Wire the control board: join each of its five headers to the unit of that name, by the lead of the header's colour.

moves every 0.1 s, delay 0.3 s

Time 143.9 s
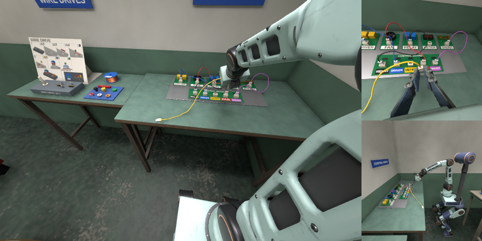C547 R560584392519573565598482492015e538502266

R497527519
R500519511
R500510504
R499503501
hold
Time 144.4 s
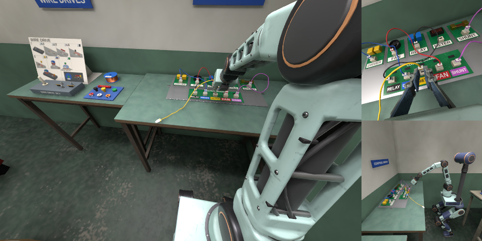C547 R556598407509573568599501485015e538506283

hold
hold
hold
hold
hold
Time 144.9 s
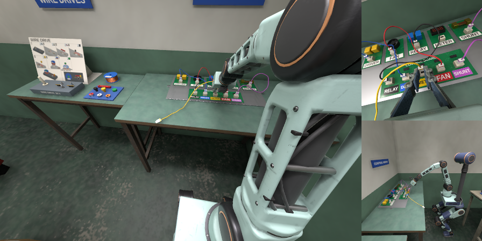C547 R555599407509573568599501485015e538506283

hold
hold
hold
hold
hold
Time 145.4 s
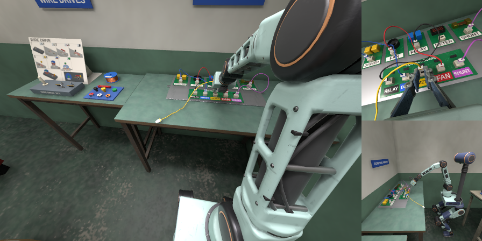C547 R555599407509573568599501486015e538506283

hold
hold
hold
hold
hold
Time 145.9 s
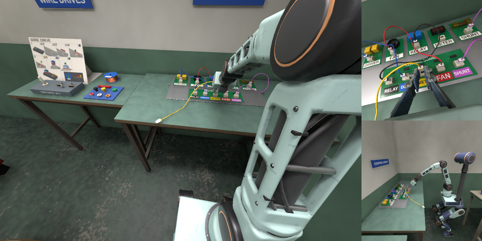C547 R555599407509573568599501486015e538506283

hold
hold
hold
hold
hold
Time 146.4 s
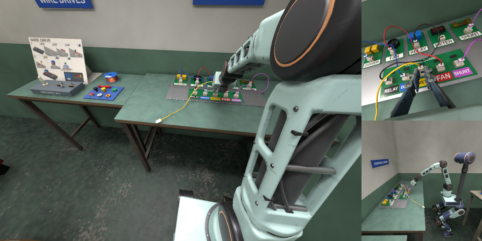C547 R555599407509573568599501486015e538506283

R500502499
R499503499499499500500
R499504499
R500504500
R500504500
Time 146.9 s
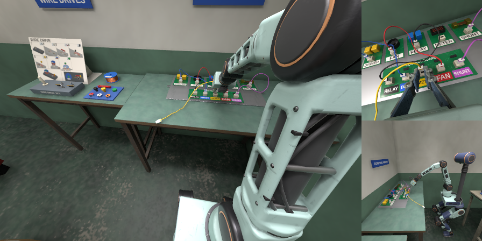C547 R555600407509573568599501486015e538506284

R500504500
R499504500
R499504500
R500505499
R500506499
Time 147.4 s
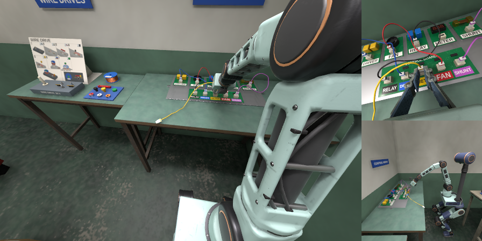C547 R555602407509574567599501486015e538507285

R500507499499500500500
R500509499498500500500
R500511499
R500512499
R500514499497500500500
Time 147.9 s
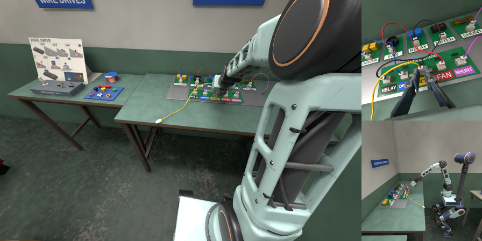C547 R555603407509573568599501486015e538507285

R500516499
R500516498
R500501501499500500500
R500501500497500500500
hold
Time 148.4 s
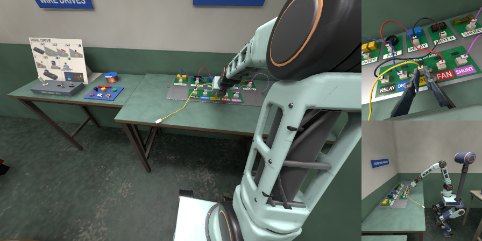C546 R555604408509572568599500486015e539507286

hold
R500501500500500500500
hold
R500501499499500500513
R500501499498500500500
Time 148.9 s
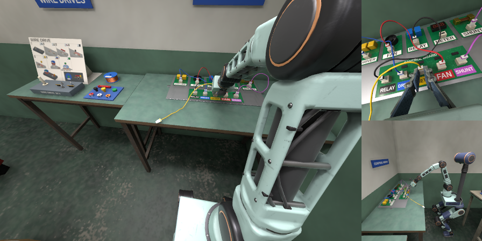C547 R555604407509574567599500486015e538507286

hold
hold
hold
hold
R499492495
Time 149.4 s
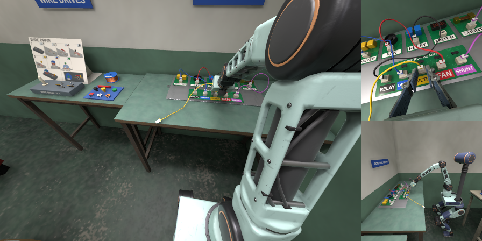C547 R555605407509575566599500486028e538507286

R498483490
R496472483499501501500
R491466479496502503500
R481467474490505506500
R471474472483508510500
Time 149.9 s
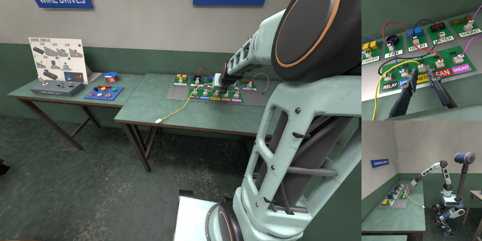C547 R554598403509575566599501486028e537505279

R464485474477510513500
R461495478474511515500
R458503481473511515500
R458506482473511515500
R458507483473511515500
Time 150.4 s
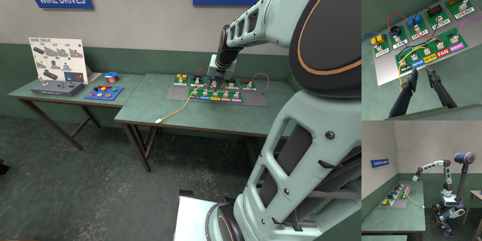C547 R539586389500593538594512469028e535504276

R457507483473512516500
R457506483473512516500
R458506484473511516500
R458506485473511516500
R456506484473512516500
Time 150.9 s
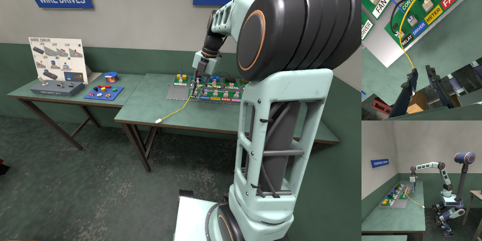C547 R516589379476597492580515443028e532513297

R454507483474511516500
R453510482477510515500
R459519483483508510500
R467524485491504506500
R479523489496502503500
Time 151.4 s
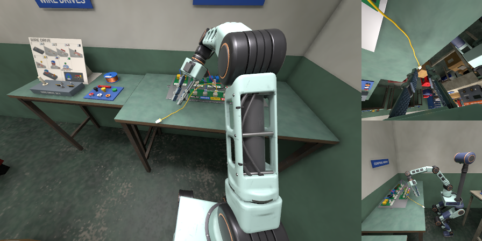C547 R495591371449577461565504424028e532523311

R489517493
R496510497
hold
hold
hold
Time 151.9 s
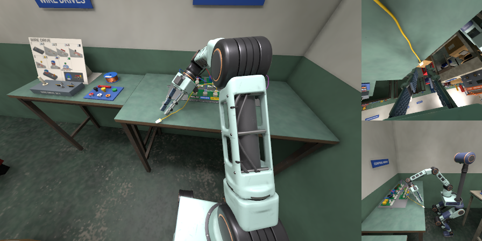C547 R482602365441567454561499420028e529526314

R496502493503500501496
R492504487505500503500
R490505484506500504500
R492507486505500504500
R494508490503500502500
R496508495502500501500
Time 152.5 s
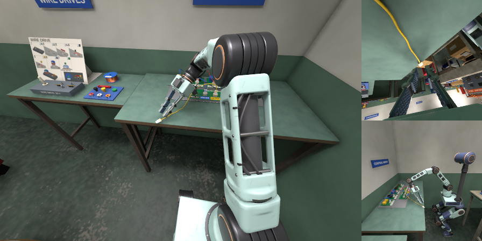C547 R479603362439567458560505420024e529522309

R497508498
R499507499500500500500
R499505501497500498500
R498503503495500496500
R497503504495500496500
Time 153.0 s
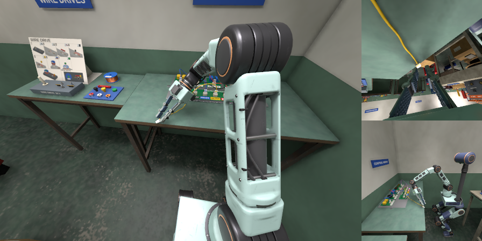C547 R477608358437567461560511421024e529520308

R497503503495500496500
hold
hold
R500501500
hold
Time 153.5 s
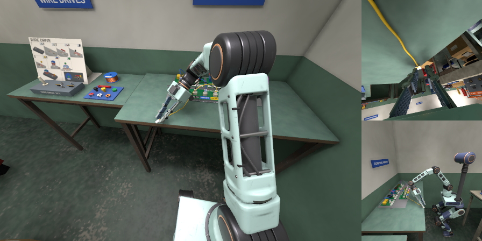C547 R476609359441567455560500420024e527524312

hold
hold
hold
R497499503
R495498506
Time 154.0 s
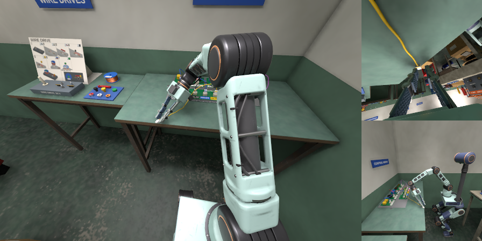C547 R476609359441567455560500420024e527524312

R495502505
R498507502500499500490
R500506500
hold
R501501500
